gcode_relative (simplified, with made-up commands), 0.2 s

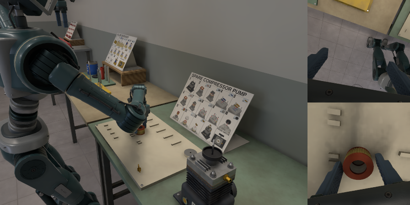R 445 -129 26, -1 -1 -100, 97 26 -1, 61. L 283 396 512, 0 0 -100, 0 -100 0, 110. Base. Camera -95 -960 605, 55 73 -40, 80 -60 0

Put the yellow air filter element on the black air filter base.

T1 G91 G1 X0.0 Y-0.8 Z-0.1 A0.0 B0.0 C-0.5 S57.8
